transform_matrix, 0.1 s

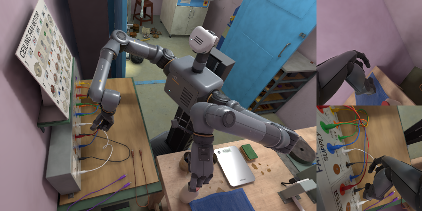R 610 -76 181, 76 13 -64, -61 -24 -76, 18, tips 17 23 108, 26 70 108, 6 44 75, -13 41 66. L 471 386 384, 3 15 -99, -61 -78 -13, 18, tips 18 -22 107, 26 -70 109, 6 -44 75, -13 -40 67. Base. Camera 754 423 951, -50 -45 -74, -78 61 16
right matrix: 0.250 -0.606 0.755 0.610 -0.963 -0.239 0.127 -0.076 0.104 -0.759 -0.643 0.181; gripper: 0.018; thumb: 0.017 0.023 0.108; index: 0.026 0.070 0.108; middle: 0.006 0.044 0.075; ring: -0.013 0.041 0.066
left matrix: 0.791 -0.612 0.027 0.471 -0.608 -0.779 0.150 0.386 -0.071 -0.135 -0.988 0.384; gripper: 0.018; thumb: 0.018 -0.022 0.107; index: 0.026 -0.070 0.109; middle: 0.006 -0.044 0.075; ring: -0.013 -0.040 0.067
base: 0.000 0.000 0.000

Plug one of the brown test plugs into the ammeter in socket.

right matrix: 0.051 -0.732 0.680 0.573 -0.986 -0.145 -0.082 -0.054 0.159 -0.666 -0.729 0.183; middle: 0.006 0.043 0.075; ring: -0.013 0.041 0.067
left matrix: 0.791 -0.612 0.027 0.471 -0.608 -0.780 0.148 0.387 -0.069 -0.134 -0.989 0.383; gripper: 0.019; index: 0.026 -0.071 0.109; middle: 0.006 -0.044 0.074
